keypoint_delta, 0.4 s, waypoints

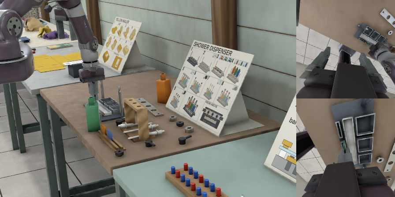R -264 549 1962, 0 100 0, 92 0 39, 4. L -374 315 2132, 0 100 0, 65 0 -76, 94. Base. Camera 615, -2 28 96, 100 7 0

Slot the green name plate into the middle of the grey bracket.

R501503500503499501495499498 L500500500500500498501500500
